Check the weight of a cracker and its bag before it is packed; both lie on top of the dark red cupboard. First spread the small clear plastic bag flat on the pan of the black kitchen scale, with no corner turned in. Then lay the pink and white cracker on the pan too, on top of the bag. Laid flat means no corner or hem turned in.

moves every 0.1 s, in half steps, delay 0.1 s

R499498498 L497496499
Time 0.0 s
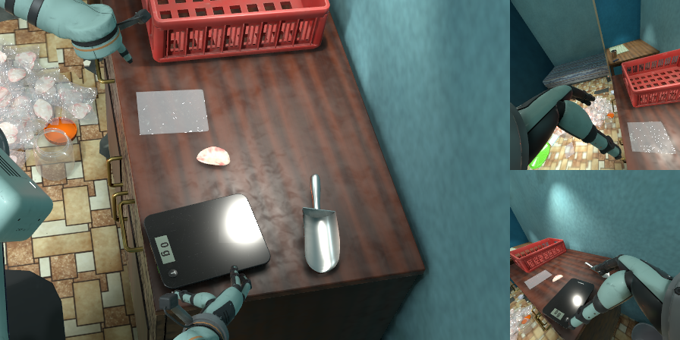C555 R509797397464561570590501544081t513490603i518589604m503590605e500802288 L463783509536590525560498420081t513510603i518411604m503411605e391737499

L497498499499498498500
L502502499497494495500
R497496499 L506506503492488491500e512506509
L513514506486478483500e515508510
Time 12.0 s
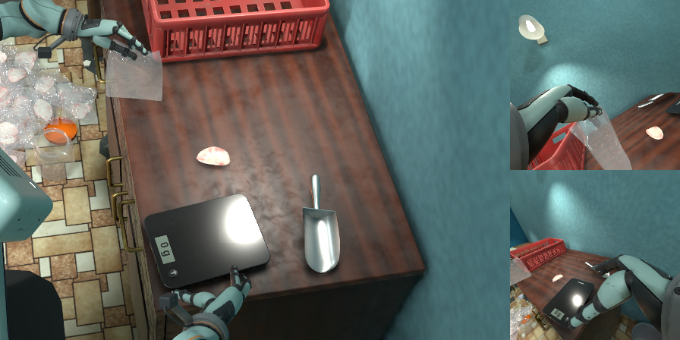C555 R509797397464561570590502544081t513490603i518589604m503590605e500802288 L468820532569567471428569489000t518449601i517426607m504464604e364795503

hold
L515496482503508498500
L533496465507518496500
L548496454510526494500
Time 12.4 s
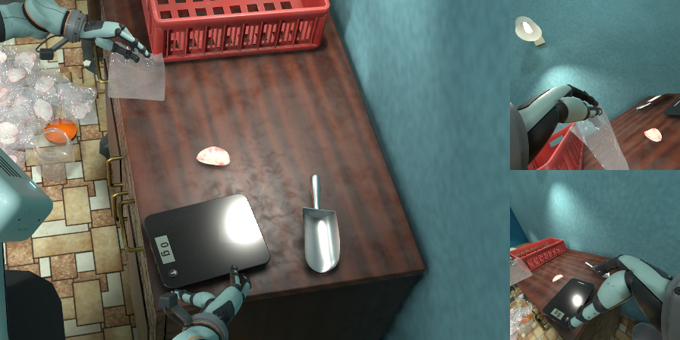C555 R509797397464561570590501544081t513490603i518589604m503590605e500802288 L471820530568566469429570493000t518449601i517426607m504464604e365796503

L553496449509530492500
L556496445509532492500
L558496441511534491500
L560496440512534493500
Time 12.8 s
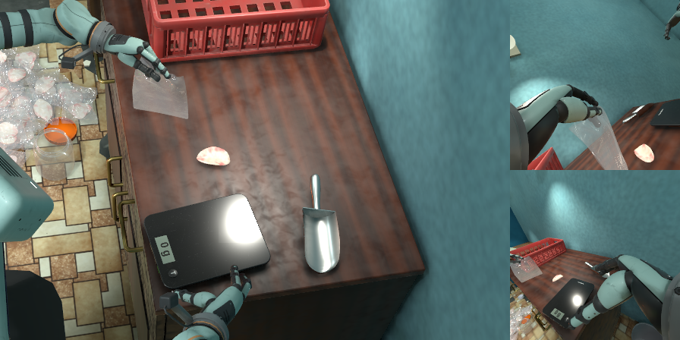C555 R509797397464561570590502544081t513490603i518589604m503590605e500802288 L483820518563565459434574514000t518449601i517426607m504464604e375798508

L560496440512534493500
L560496440511534491500
L560496440509534492500
L561496442512532493500e587518510
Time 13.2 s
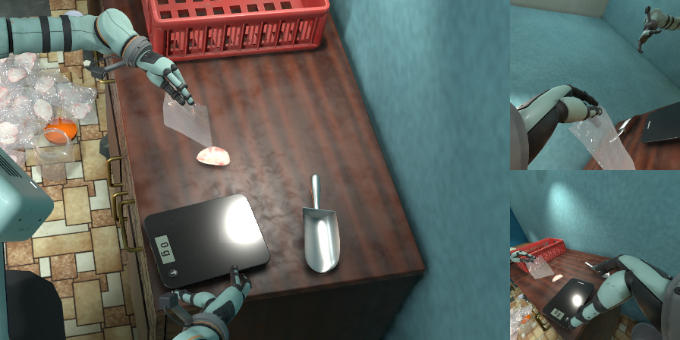C555 R509797397465562570590502544081t513490603i518589604m503590605e500802288 L496820505555565448445575537000t518449601i517426607m504464604e391800513

L561496442512532493500
L562494439511534491500
L561496437511534491500
L563496436510532494500
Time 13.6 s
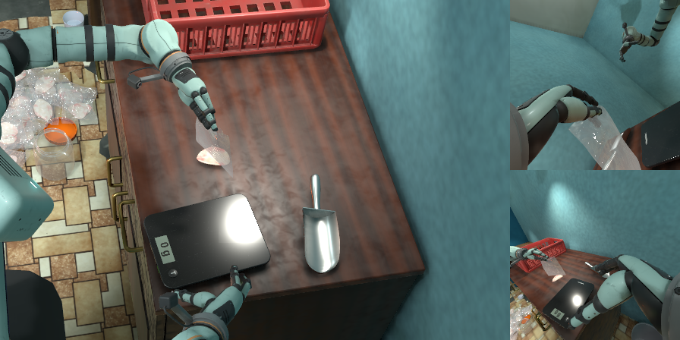C555 R509797397465562570590502544081t513490603i518589604m503590605e500802288 L510820492545567441462574555000t518449601i517426607m504465604e411804514

L566496434510532494500
L564496431511532491500
L561498430511530491500
L553502435511526491500
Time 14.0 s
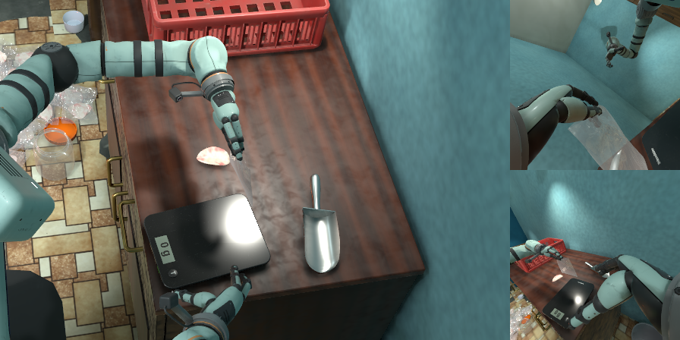C555 R509797397464561570590502544081t513490603i518589604m503590605e500802288 L524820477533569436482571568000t518449601i517426607m504465604e433806510

L540504440511520491500
L527506447507510492500
L514508455504502491500
L488516468
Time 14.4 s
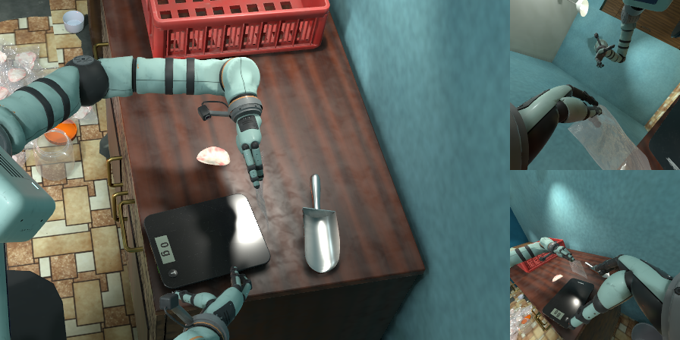C555 R509797397464561570590502544081t513490603i518589604m503590605e500802288 L532823465529571436495568573000t518449601i517426607m504465604e448806503

L466524480501498495500
L453532483501500495500
L448538481501500495500
L444544479501500495500
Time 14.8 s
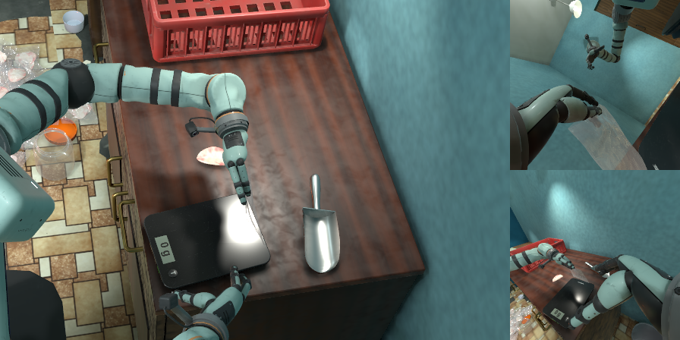C555 R509797397464561570590502544081t513490603i518589604m503590605e500802288 L525829460533571438497567574000t518449601i517426607m504465604e442810505

L441546478501500495500
L442550480
L447552480501502495500e456532495
L455552482501502495500e465532490
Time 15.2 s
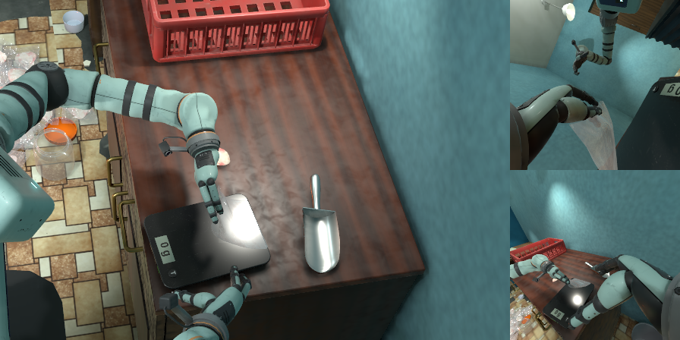C555 R509797397464561570590502544081t513490603i518589604m503590605e500802288 L513840456536570439499566575000t518449601i517426607m504465604e429816507

L462550485502500496500
L467542487502500496500
L471532489502502496500
L473522490501502497500
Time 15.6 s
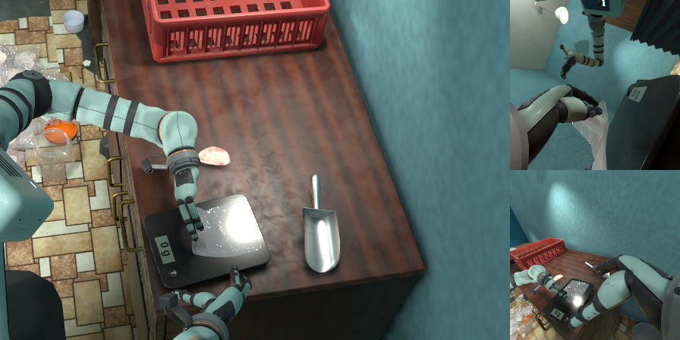C555 R509797397464561570590502544081t513490603i518589604m503590605e500802288 L505851453538570440502565576000t518449601i517426607m504465604e421822506

L477516492501500497500
L485508495
hold
L499496498
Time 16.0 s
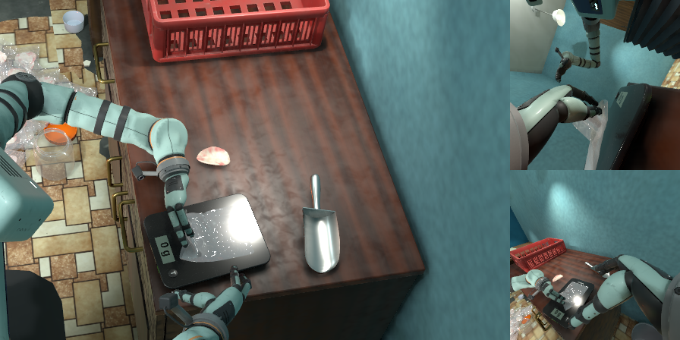C555 R509797397464561570590502544081t513490603i518589604m503590605e500802288 L501855452539570440503564577000t518449601i517426607m504465604e417823505

hold
hold
hold
L499492498t496501500i500501500m500499500
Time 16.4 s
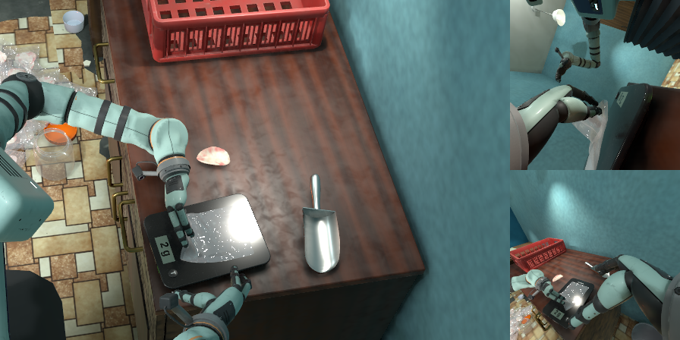C555 R509797397464561570590502544081t513490603i518589604m503590605e500802288 L502854452539570440503564577000t518449601i517426607m504465604e417823505

L498488497t495516504i500504500m499487502
L496488498t495532505i500507499m499475502
L494490497t496534504i501507499m499472502
L493490495t497531500m499479499
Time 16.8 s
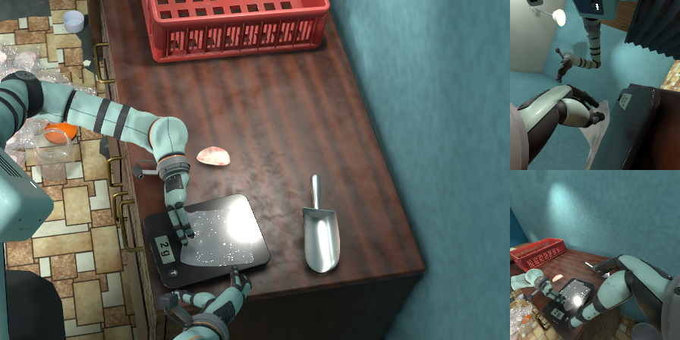C555 R509797397464561570590502544081t513490603i518589604m503590605e500802288 L501853452539570440503564577013t515466605i517431606m504449606e417823506

L490490494t499517499i500502499m500489499
L484490493t499508499
L478490490
L471490486
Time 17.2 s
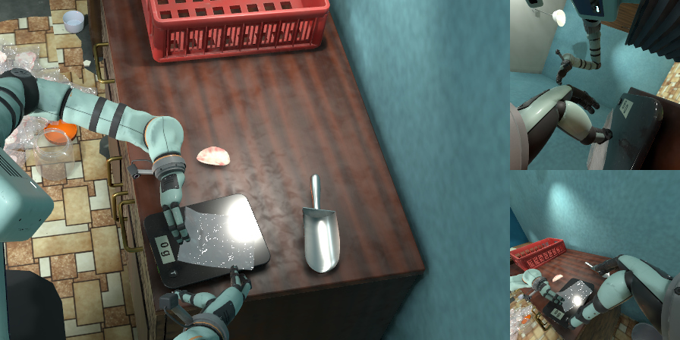C555 R509797397464561570590502544081t513490603i518589604m503590605e500802288 L499851451539570440503564577041t513488604i518435605m503434605e415822506

L468488484
L472482484500494500500
L477474483500484500500
L484468488500478500500t500499500
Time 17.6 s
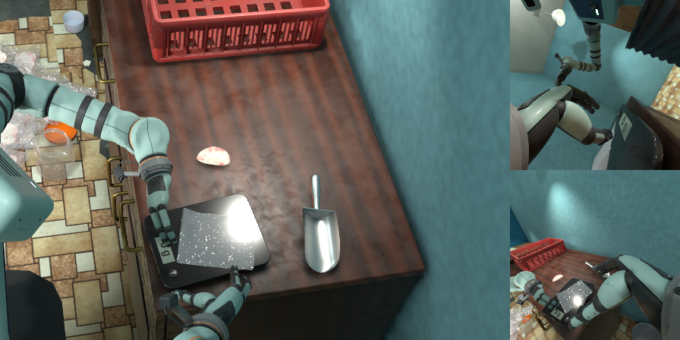C555 R509797397464561570590502544081t513490603i518589604m503590605e500802288 L493849448541570442500564577042t513488604i517434605m504434605e409820507

L489464493497474499500
L498466497499472498500
L506468499500472500500
L506478499500482500500
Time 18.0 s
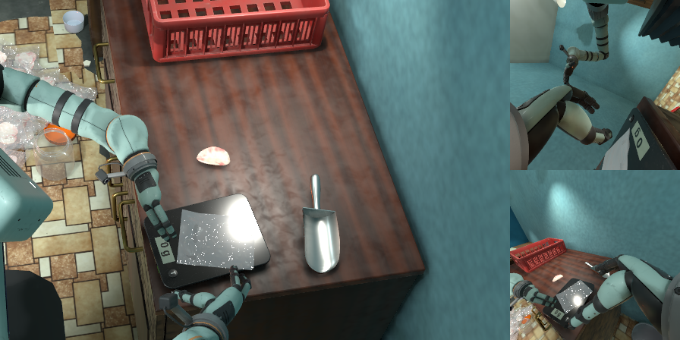C555 R509797397464561570590502544081t513490603i518589604m503590605e500802288 L492842447552570451485564575041t513487604i517434605m504434605e400817509

L502492499499494498500
hold
hold
L508496502499494514500
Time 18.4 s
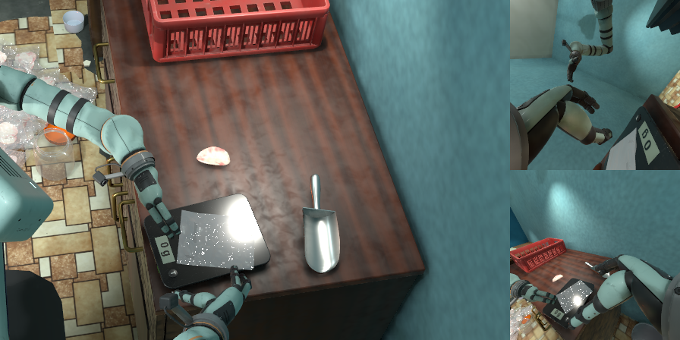C555 R509797397464561570590502544081t513490603i518589604m503590605e500802288 L493840447555570454481564574041t513487604i517434605m504434605e398816509

L516496504498488529500
L519498505497488534500
L522498506497488534500
L522496506497486534500e541456516
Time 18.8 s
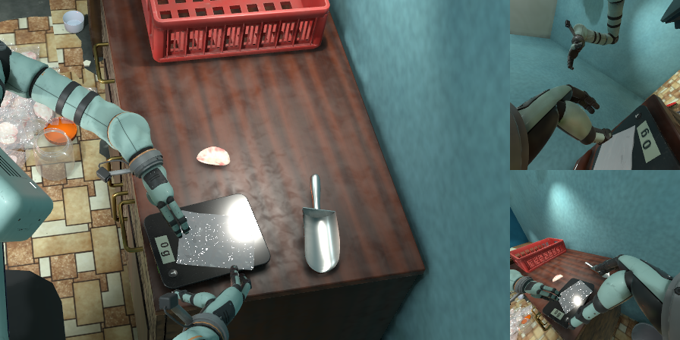C555 R509797397464561570590502544081t513490603i518589604m503590605e500802288 L496841448543579456462560571041t513487604i517434605m504434605e404809513

L520496507496486533500
L520496507497486532500
L520498507498486533500
L520498507497486534500
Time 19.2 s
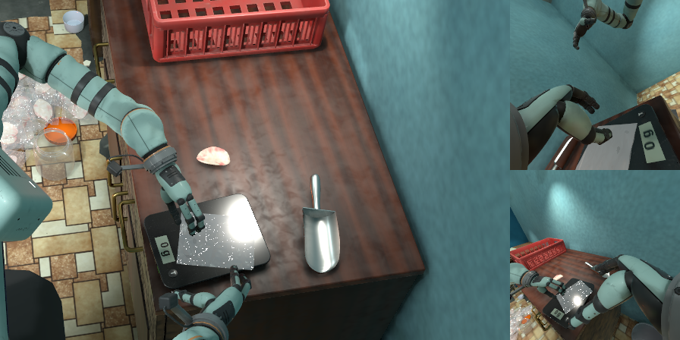C555 R509797397465561570590502544081t513490603i518589604m503590605e500802288 L501841450526587458441549564041t513487604i517434605m504434605e413799515

L522498506497486534500
L523498508497486534500
L523498508498486533500
L523498508498486533500
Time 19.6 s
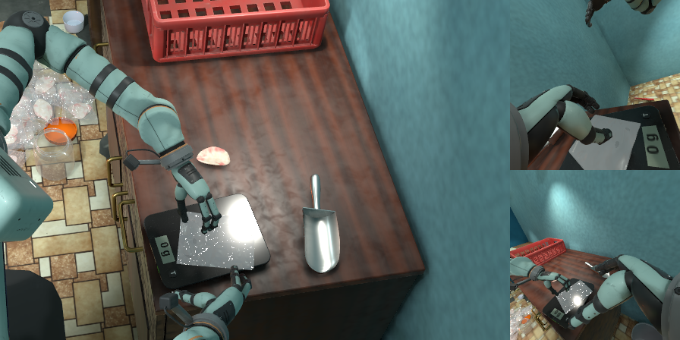C555 R509797397464561570590502544081t513490603i518589604m503590605e500802288 L506842452507590457424533556041t513487604i517434605m504434605e422791516

L524500509497486534500
L523500508496486533500
L523502508497488532500
L522504506498488533500
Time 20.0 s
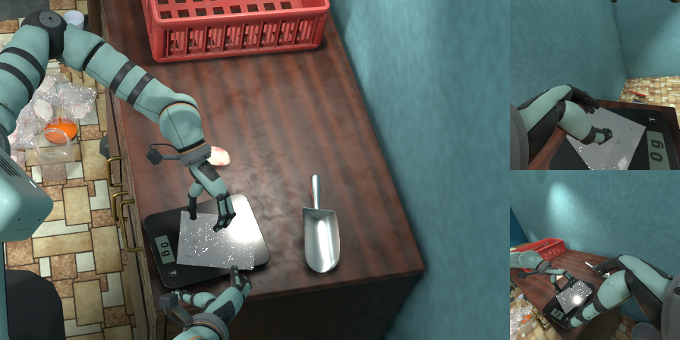C555 R509797397464561570590502544081t513490603i518589604m503590605e500802288 L511843454489588454413513547041t513487604i517434605m504434605e430789515

L522502506498486533500
L519504505498486533500
L517506506497486532500
L524512509497484527500
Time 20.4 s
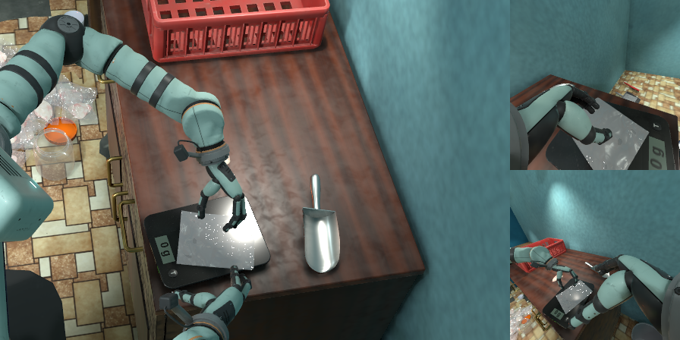C555 R509797397464561570590502544081t513490603i518589604m503590605e500802288 L515844455471582450408490538041t513487604i517434605m504434605e439788512

L529520511499480522500
L529528511500480512500
L525530511499482503500
L513518506499488498500
